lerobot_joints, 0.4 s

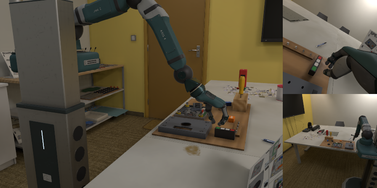R joints 85 64 90 -16 20, 137 -643 90, 21 -10 -97, -19 -98 6, 13, tips 15 33 124, 24 62 126, 6 60 125. Torso joints 737. Base. Camera -813 -737 416, 89 40 -22, 41 -91 -1
{"j1.pos": 85.4, "j2.pos": 64.1, "j3.pos": 89.8, "j4.pos": -16.0, "j5.pos": 19.9, "grip.pos": 14, "thumb_x.pos": 15.1, "thumb_y.pos": 32.7, "thumb_z.pos": 124.5, "index_x.pos": 24.1, "index_y.pos": 61.9, "index_z.pos": 125.7, "middle_x.pos": 6.2, "middle_y.pos": 59.6, "middle_z.pos": 124.9, "t1.pos": 737.1, "forward.pos": 0.0, "left.pos": 0.0, "turn_left.pos": 0.0}

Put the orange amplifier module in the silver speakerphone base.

{"j1.pos": 85.4, "j2.pos": 64.1, "j3.pos": 89.8, "j4.pos": -16.0, "j5.pos": 19.9, "grip.pos": 73, "thumb_x.pos": 15.4, "thumb_y.pos": -12.5, "thumb_z.pos": 123.0, "index_x.pos": 17.8, "index_y.pos": 105.5, "index_z.pos": 124.4, "middle_x.pos": 5.0, "middle_y.pos": 44.3, "middle_z.pos": 76.4, "t1.pos": 737.1, "forward.pos": 0.0, "left.pos": 0.0, "turn_left.pos": 0.0}
